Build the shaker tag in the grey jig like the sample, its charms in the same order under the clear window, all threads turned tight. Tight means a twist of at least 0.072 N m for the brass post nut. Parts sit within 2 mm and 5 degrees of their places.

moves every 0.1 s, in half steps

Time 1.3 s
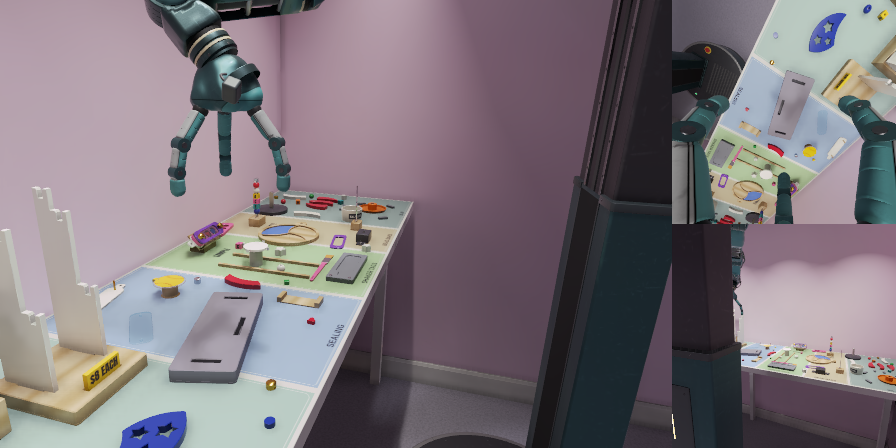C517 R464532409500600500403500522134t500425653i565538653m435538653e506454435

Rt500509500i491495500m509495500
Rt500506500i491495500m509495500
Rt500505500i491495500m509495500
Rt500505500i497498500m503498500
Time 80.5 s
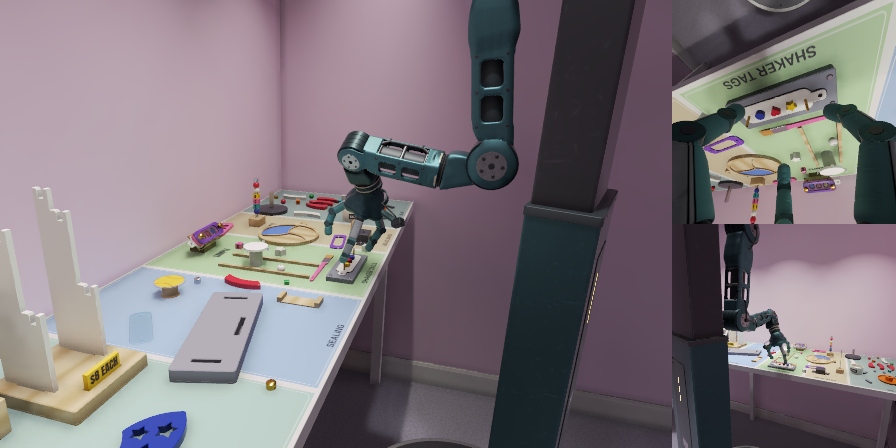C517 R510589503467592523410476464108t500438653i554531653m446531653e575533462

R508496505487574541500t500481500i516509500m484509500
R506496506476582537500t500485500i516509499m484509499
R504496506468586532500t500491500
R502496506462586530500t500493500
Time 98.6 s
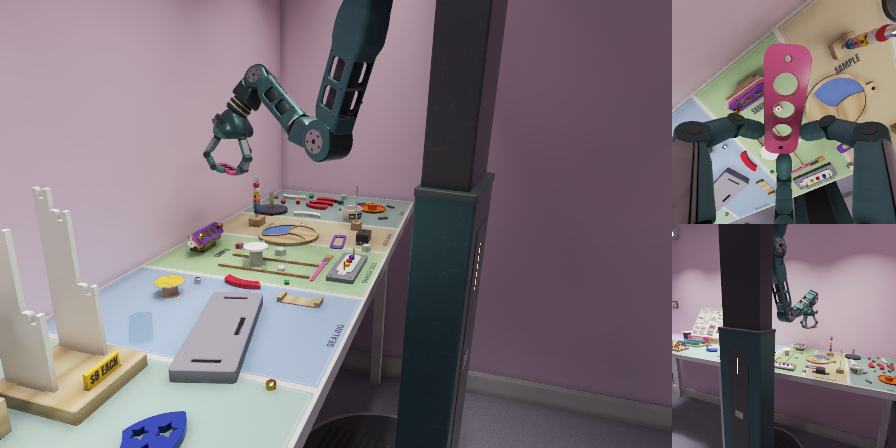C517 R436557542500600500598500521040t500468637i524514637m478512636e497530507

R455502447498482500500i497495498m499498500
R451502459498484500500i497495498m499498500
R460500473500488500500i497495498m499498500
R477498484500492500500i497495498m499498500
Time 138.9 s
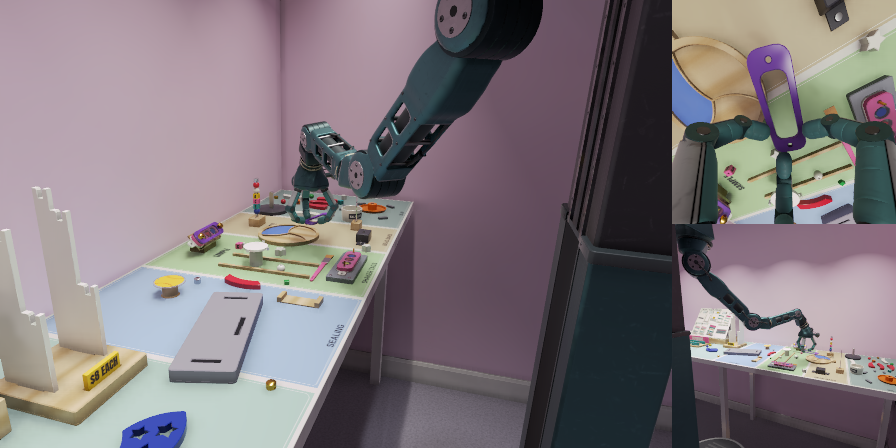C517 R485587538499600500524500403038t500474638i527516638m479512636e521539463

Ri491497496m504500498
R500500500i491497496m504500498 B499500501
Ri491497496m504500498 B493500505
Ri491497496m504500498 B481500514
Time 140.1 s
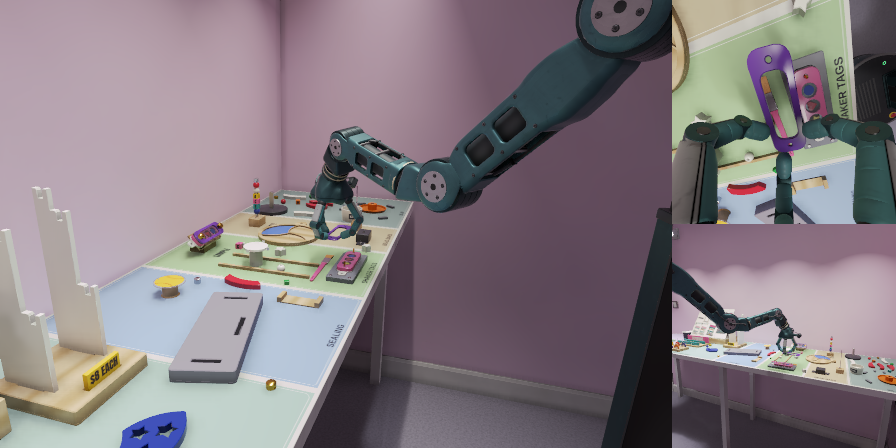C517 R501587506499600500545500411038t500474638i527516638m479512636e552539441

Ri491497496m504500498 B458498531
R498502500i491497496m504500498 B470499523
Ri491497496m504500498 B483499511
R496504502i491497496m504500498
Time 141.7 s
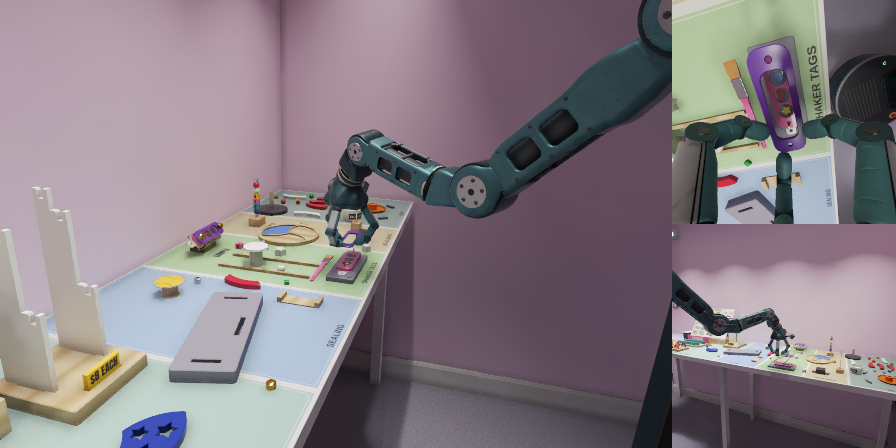C517 R508588497499600500551500414038t500474638i527516638m479512636e564540436

R502530498i492497496m503500499
R502530498i492497496m503500499
R502520500i492497496m503500499
R500512500i492497496m503500498
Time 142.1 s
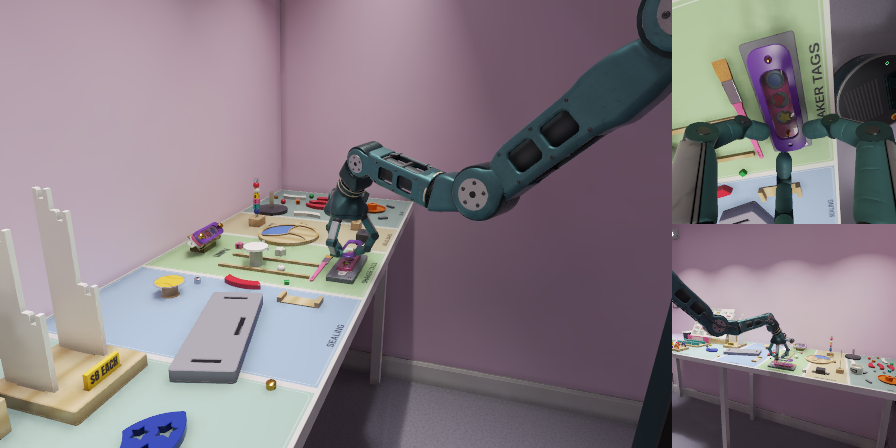C517 R508594497499600500551500414038t500474638i527516638m479512636e564540436

Ri492497496m503500498
R500502500i492497496m503500498
Ri492497496m503500499
R500500500i492497496m503500499
Ri492497496m503500499
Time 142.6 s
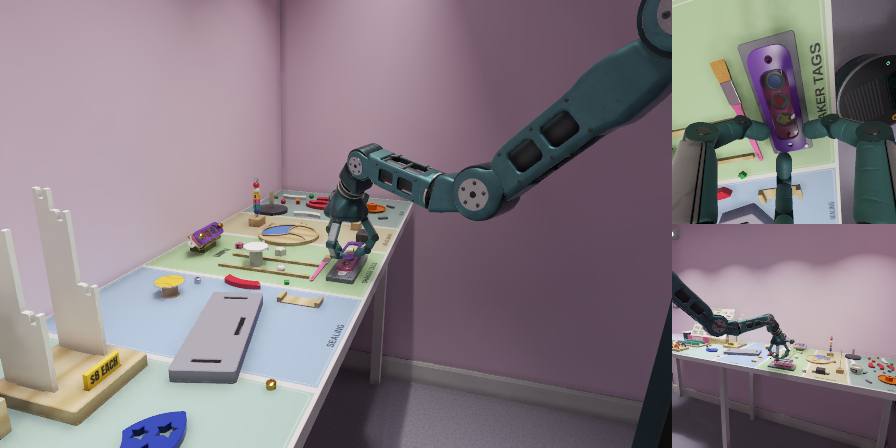C517 R508595497499600500551500414038t500474638i527516638m479512636e564540436

Ri492497496m503500499
R500500500i492497496m503500499
Ri492497496m503500499
Ri492497496m503500499
Ri492497496m503500499
R500502500i492497496m503500499
R498506498500500498500i492497496m503500499
R496512498498500498500i492497496m503500499
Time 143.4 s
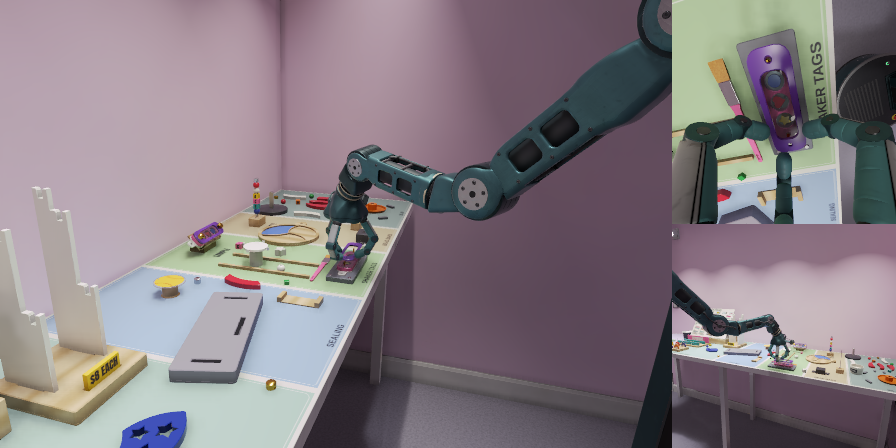C517 R508596497500600500551500414038t500474638i527516638m479512636e564540436

R496516498i492497496m503500499
R500516500i492497496m503500499
R500512500i492497496m503500499
R502508500i491497496
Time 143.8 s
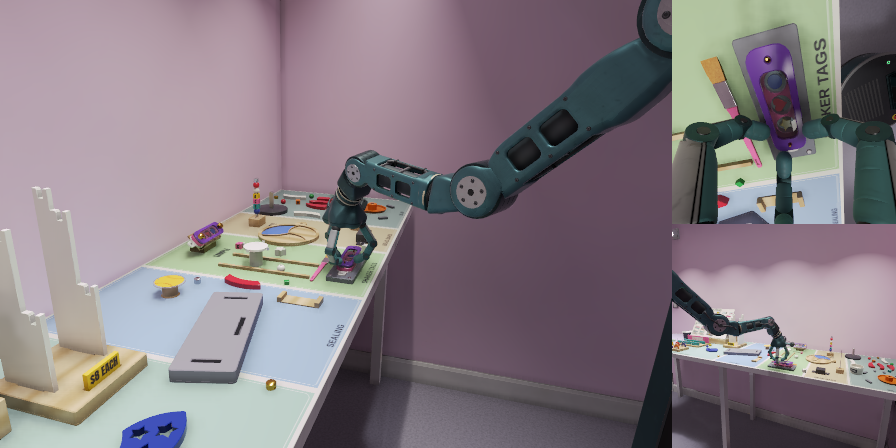C517 R508599497500600499551499414036t500474638i527516638m481511635e563540436

R500504500i491498496
R500504500i491497496
R500502500i491497496
Ri491497496
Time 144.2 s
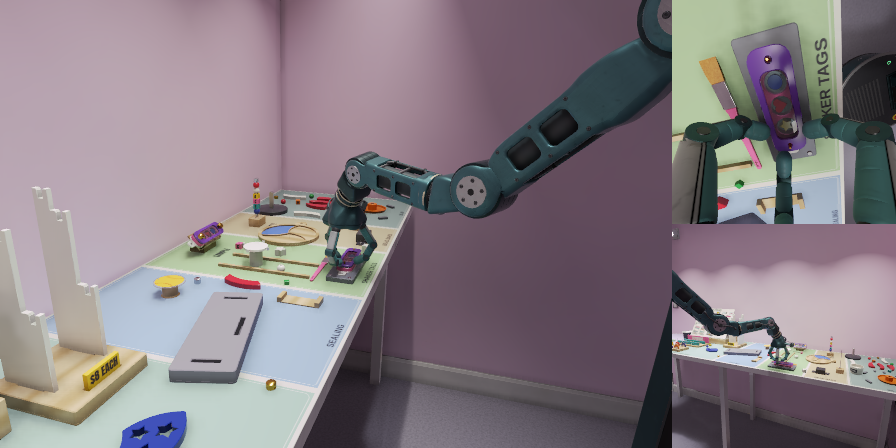C517 R508599497500600499551499414036t500474638i527516638m481511635e563539436

Ri491497496
Ri491497496m501499499
Ri490497496
Ri490497496
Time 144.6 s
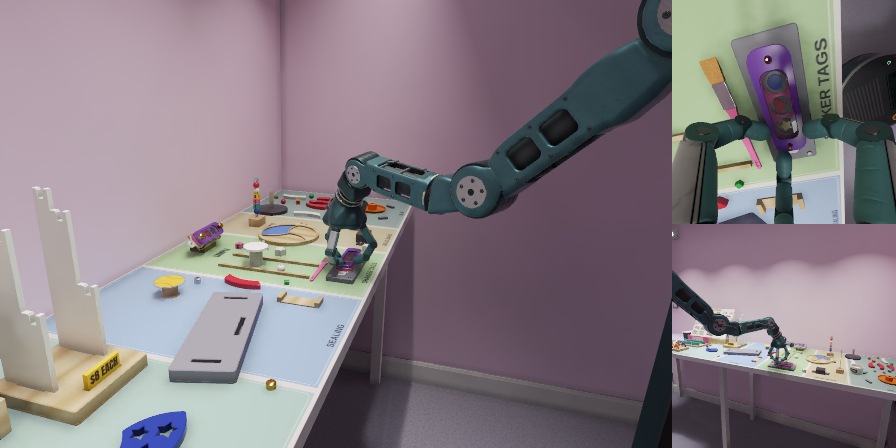C517 R508600497500600499551499414035t500474638i527516638m482510635e563539436

Rt500504498i495499498
Rt500501500i499500500m499500501
Rt500499500i501500502m499501501
Rt500498500i501501503m498501501
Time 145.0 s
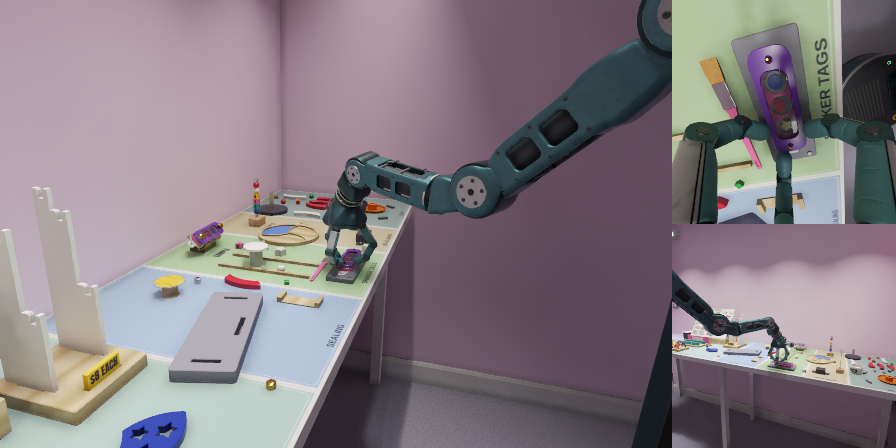C517 R508599497500600499551499414037t500473639i528516639m482511635e563539436

Rt500497500i502501504m497502500
Rt500497500i503501505m496502500
Rt500497500
Rt500497499i501501500m495503500
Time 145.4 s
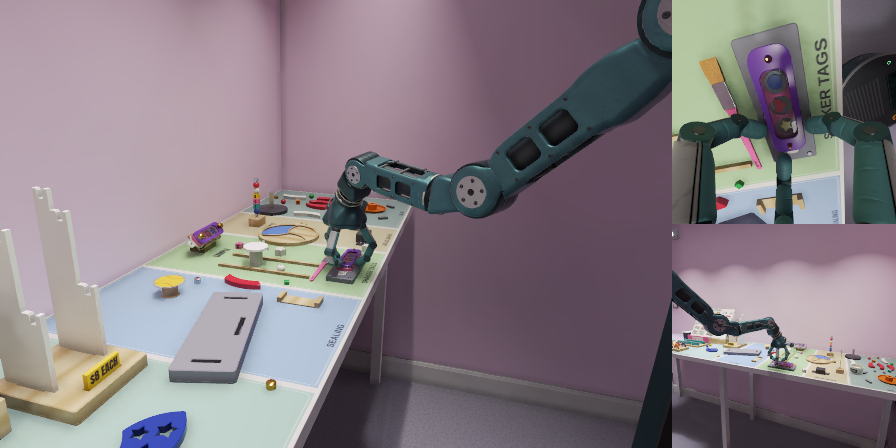C517 R508600497500600499551499414044t500470638i531518644m478513635e563540436

Ri499500497m495503501
Rt500499499i499499495
Rt500500499i498499494
Ri497499495
hold
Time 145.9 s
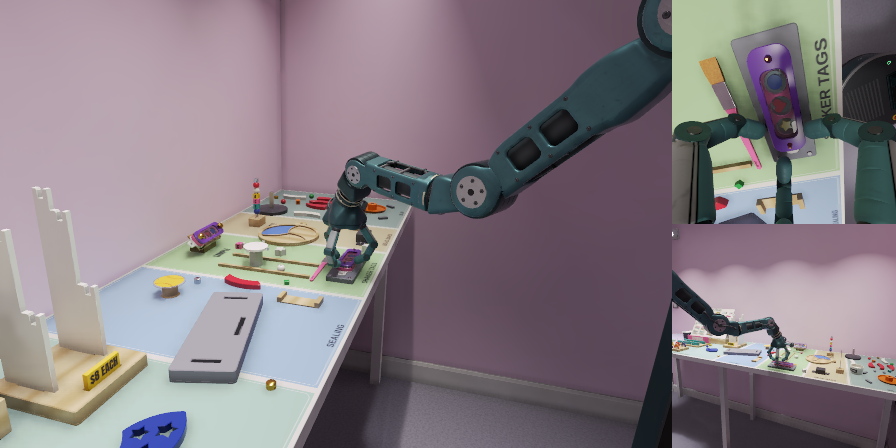C517 R508600497500600499551499414046t500469637i527516636m473515636e563540436

hold
R500498500
R500496500
R500492500
R500488500
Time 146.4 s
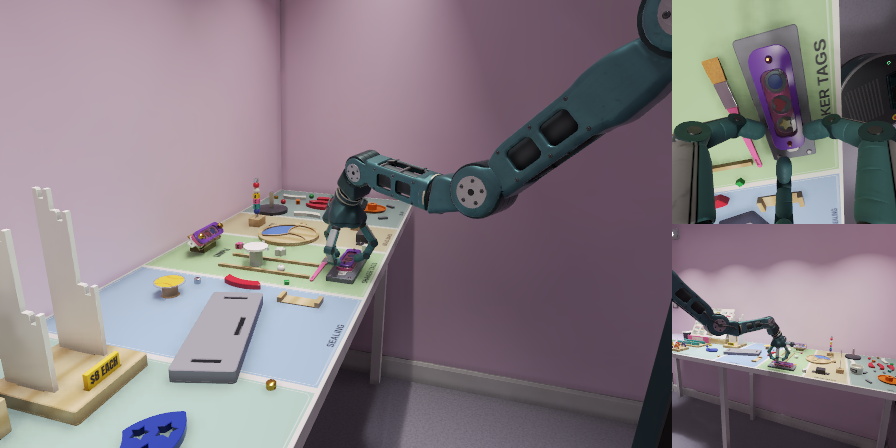C517 R508598497500600499551499414046t500469637i527516636m473515636e563540436

R500484500
R500482500
R500484500
R500488500
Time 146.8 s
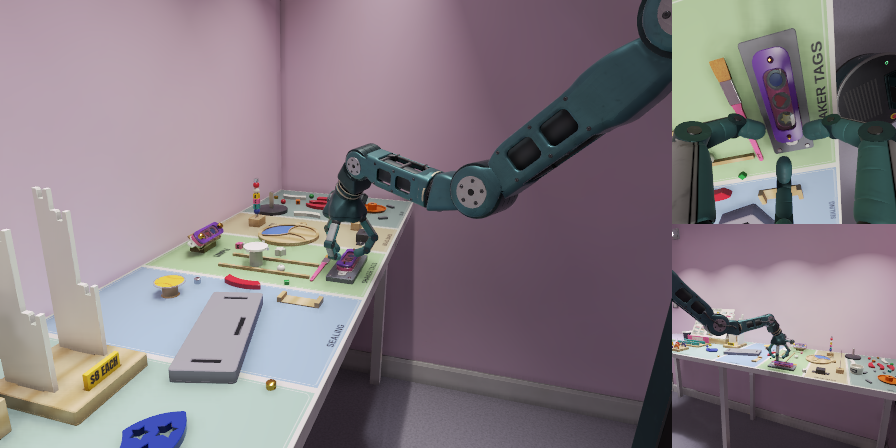C517 R508595497500600499551499414046t500469637i527516636m473515636e563540436

R500492500
hold
R500498500
hold
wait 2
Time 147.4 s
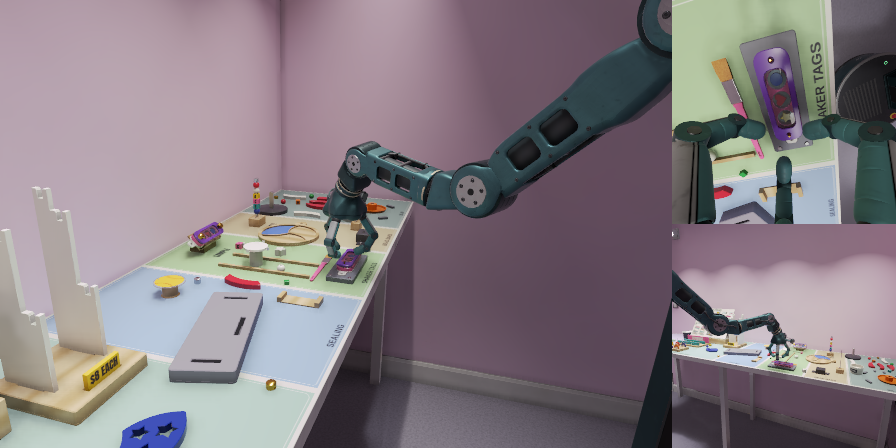C517 R508594497500600499551499414046t500469637i527516636m473515636e563539436

R495500480t500503499i496498500m504498500
R491500455500498500500t500509499i491495500m509495500
R483502425t500510500i491495500
R476502402500498500500t500505500i496498500m504498500
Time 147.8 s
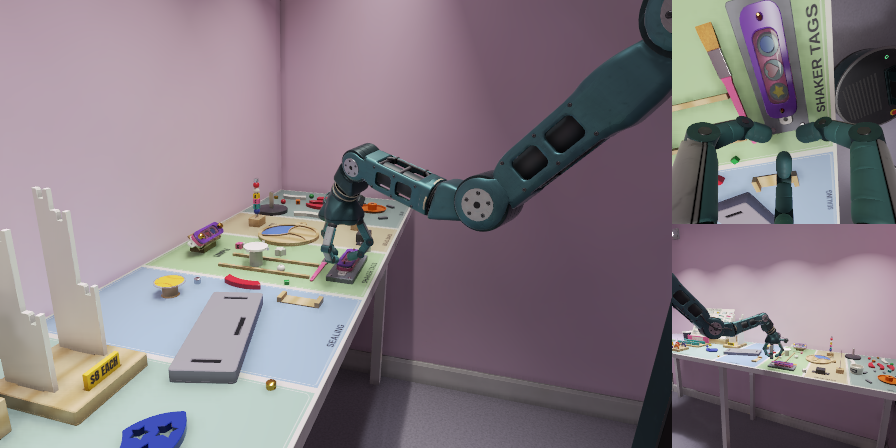C517 R505594486500600499552499415028t500477636i519511636m481511636e564543431

R473502386502496500500t500502500i497498500m502499500
R472502380t500502500m501499500
R472502380500496498500t500499499i498499499m502499499
R472502380t500504498i492496496m508495496
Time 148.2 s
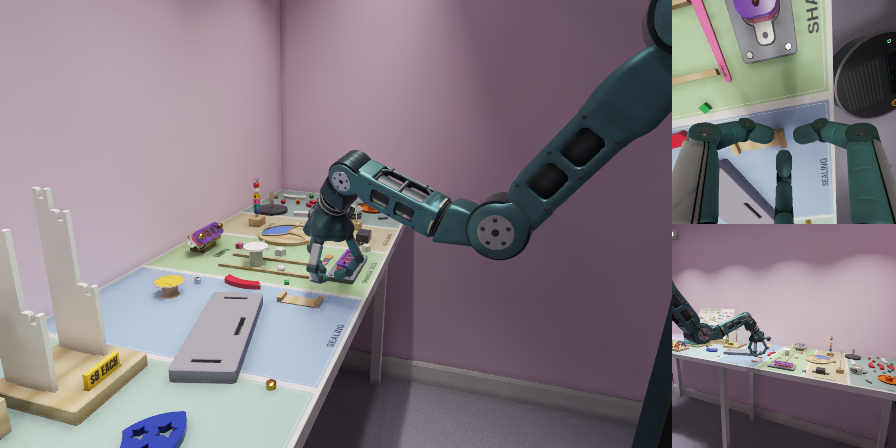C517 R498595461500600500555500416025t500478636i517510636m483510636e565550417

R472504380498496500500t500501499i498499499m501499499
R472502380t500504499i495497498m504498498
R472502380500496500500t500499501i504502502m496502502
R472502380m497502502
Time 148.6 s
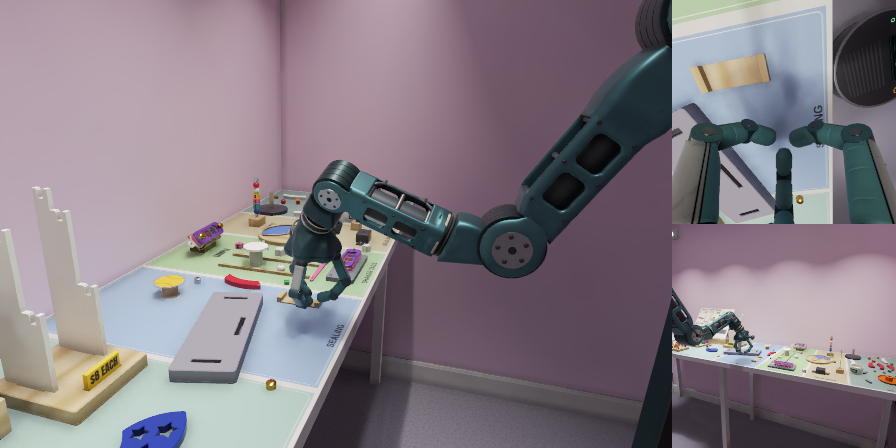C517 R492595435500600501557501418019t500481635i515508635m485509635e565552406

R472502380
R472502380498496500500t500500501
R472502380t500500501
R471502384500496500500
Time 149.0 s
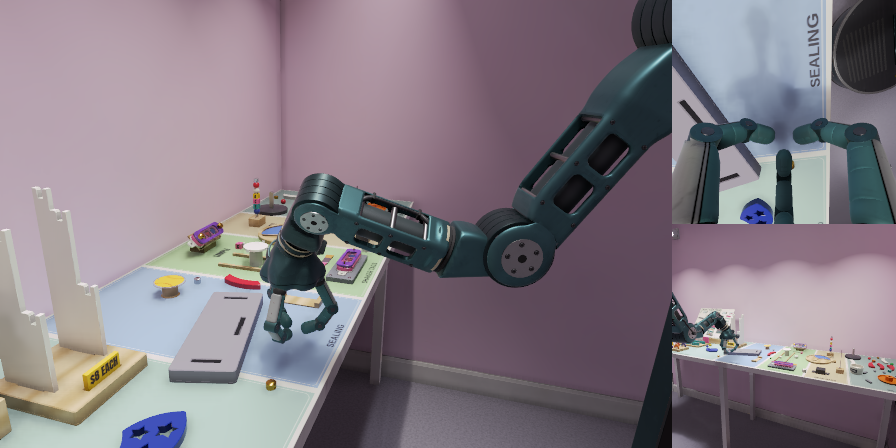C517 R485596409500600501558500419024t500480637i517510636m483510636e561551396

R474502398
R479500415
R486500439498498498500
R490500461
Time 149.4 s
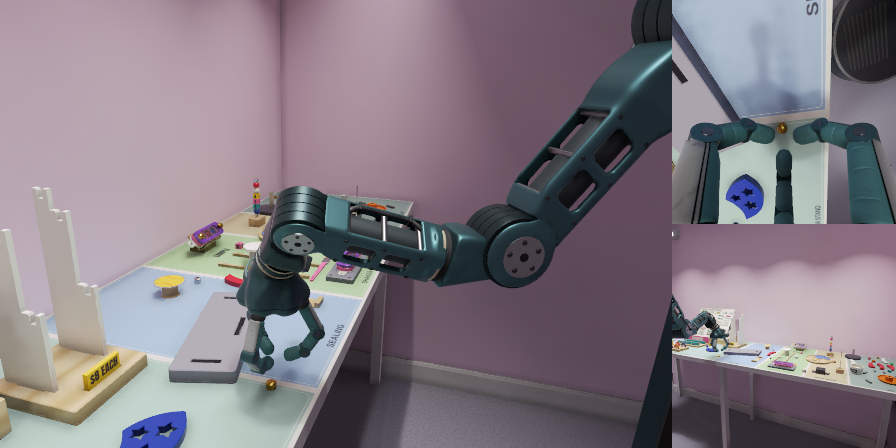C517 R481596393501600501560500420024t500480637i517510636m483510636e556547388

R495500482
R498500494
hold
hold
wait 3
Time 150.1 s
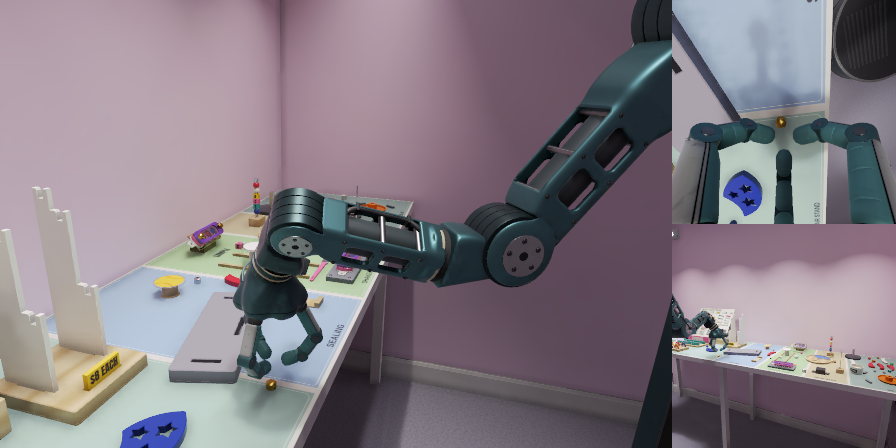C517 R480596391501600500560500420024t500480637i517510636m483510636e555546387

hold
R500500502
hold
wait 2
R498514502500500502500
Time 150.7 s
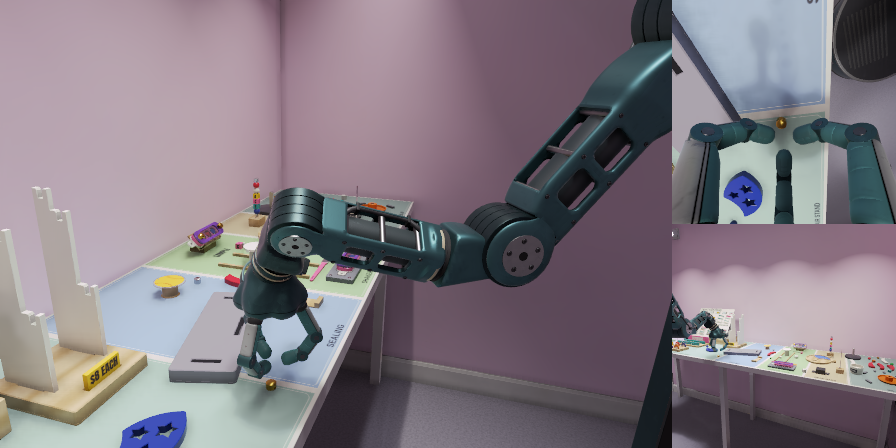C517 R480596391501600500560500420024t500480637i517510636m483510636e555546387

R494528502
R496540502
R496540502
R500532502
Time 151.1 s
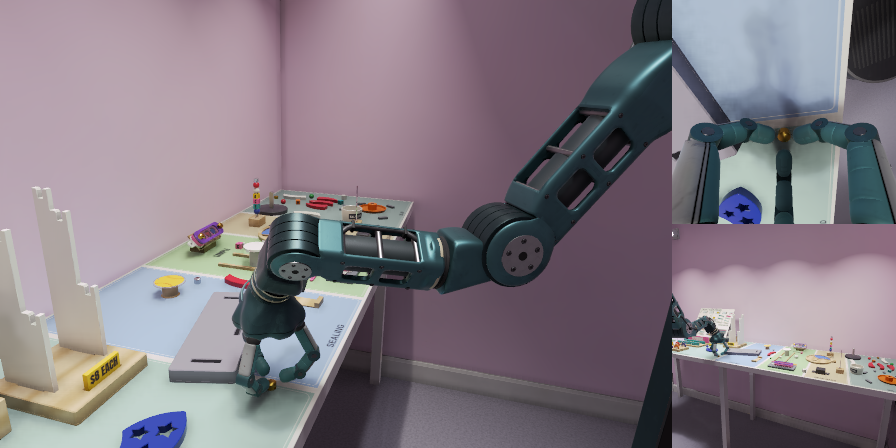C517 R479604392500600500560500420024t500480637i517510636m483510636e555546387

R500520500
R500510500
hold
R500500500
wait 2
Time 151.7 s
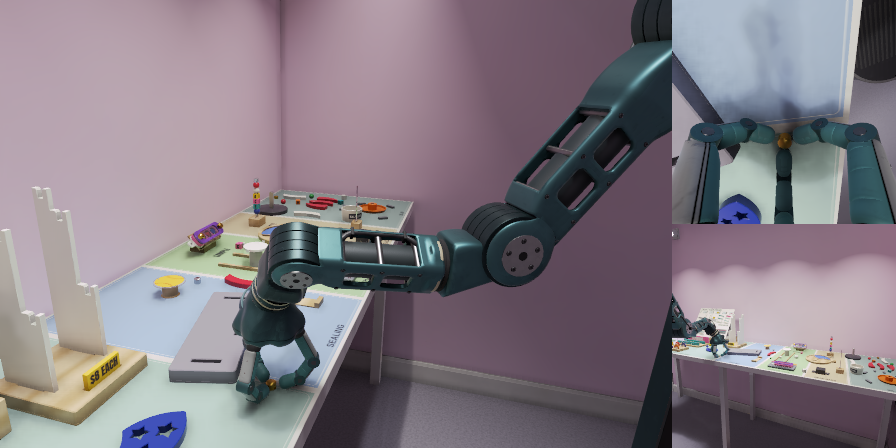C517 R479606392500600500560500420024t500480637i517510636m483510636e555547387

Rt500505500i496498501m504498501
hold
Rt500505500i496498500m504498500
Rt500504500i495497500m505497500
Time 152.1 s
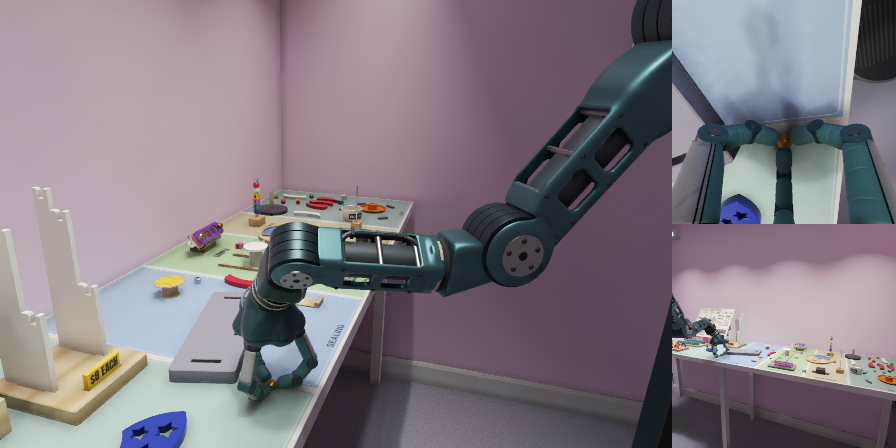C517 R479606392500600500560500420015t500485637i514508637m486508637e555547387

Rt500504500i495497500m505497500
Rt500499500i499500500m502499500
Rt500501498i497498497m502499497
Rt500503497i495497495m504497495
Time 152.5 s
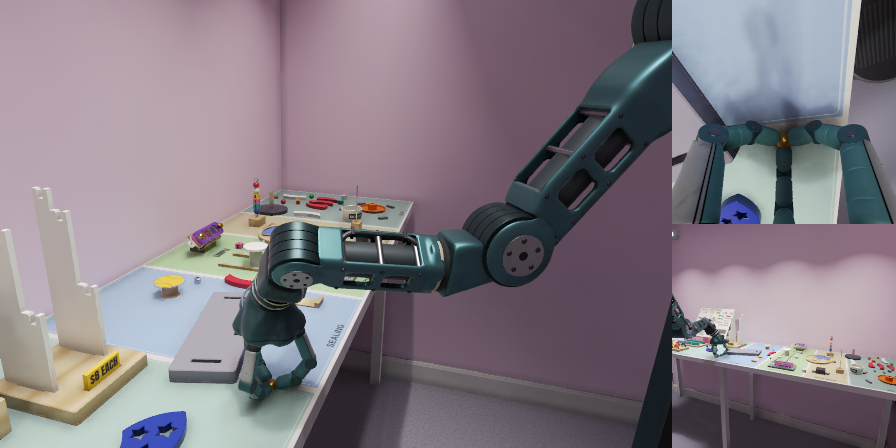C517 R479606392500600500560500420012t500486636i512507637m488507637e555547387

hold
Ri496498497m504498497
Rm503498498
hold
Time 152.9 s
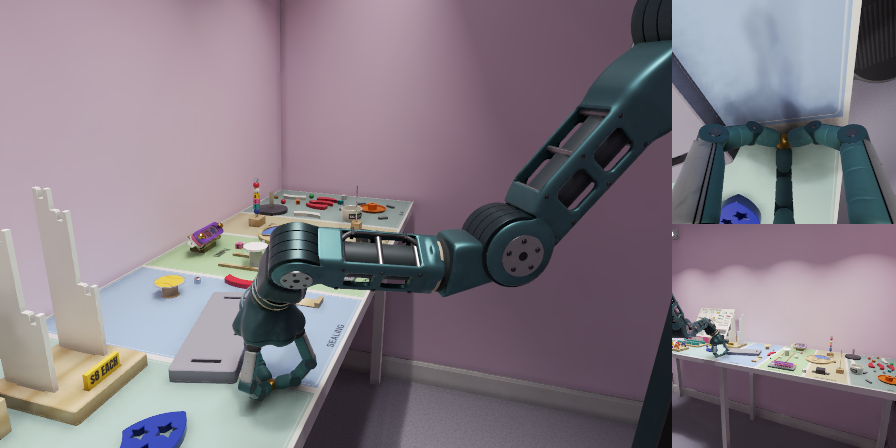C517 R479606392500600500560500420011t500486636i512507636m488507636e555547387

hold
R500498500
R500494500
R500488500
R500482500
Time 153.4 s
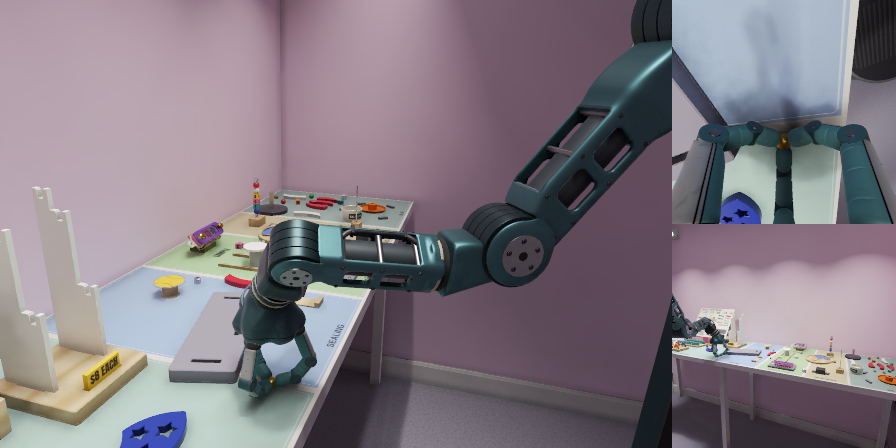C517 R479605392500600500560500420011t500486636i512507636m488507636e555547387

R500476500
R500472500
R500472500
R500476500
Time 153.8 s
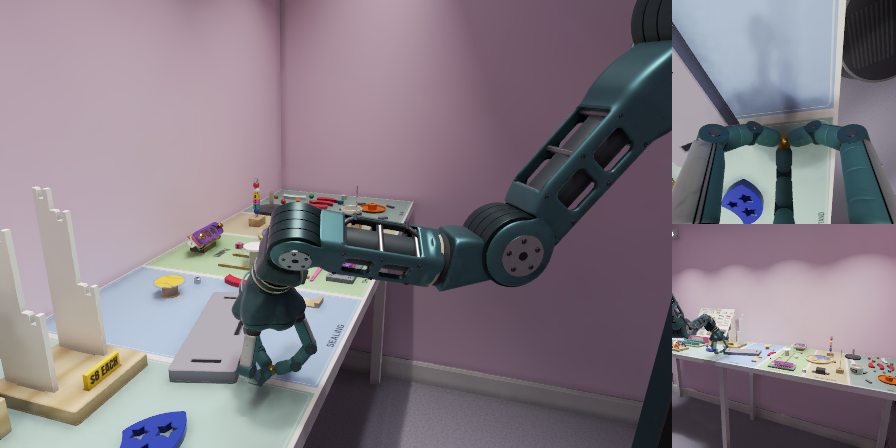C517 R479599392500600500560500420011t500486636i512507636m488507636e555547387

R500486500
hold
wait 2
R500498500
R500488500e500488500
